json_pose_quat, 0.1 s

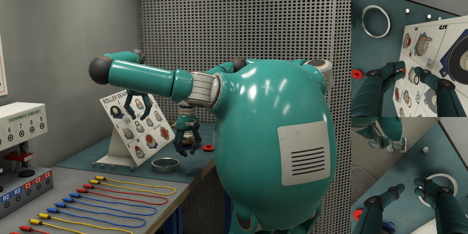R 216 208 66, 0 0 -100, -13 99 0, 19, tips 0 -19 146, 12 17 146, -12 18 147. L 414 341 180, 0 1 -100, 54 84 1, 20, tips 0 19 146, 12 -17 147, -12 -18 147. Base. Camera -1209 794 577, 91 -34 -24, -36 -93 -3
{"right": {"position": [0.216, 0.208, 0.066], "rotation": [0.002, -0.066, 0.998, 0.000], "gripper": 0.019, "thumb": [0.000, -0.019, 0.146], "index": [0.012, 0.017, 0.146], "middle": [-0.012, 0.018, 0.147]}, "left": {"position": [0.414, 0.341, 0.180], "rotation": [0.000, 0.281, 0.960, 0.004], "gripper": 0.020, "thumb": [0.000, 0.019, 0.146], "index": [0.012, -0.017, 0.147], "middle": [-0.012, -0.018, 0.147]}, "base": [0.000, 0.000, 0.000]}

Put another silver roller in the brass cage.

{"right": {"position": [0.174, 0.226, 0.060], "rotation": [0.002, -0.022, 1.000, 0.005], "thumb": [0.000, -0.019, 0.145], "index": [0.012, 0.018, 0.146]}, "left": {"index": [0.012, -0.018, 0.147], "middle": [-0.012, -0.019, 0.146]}}
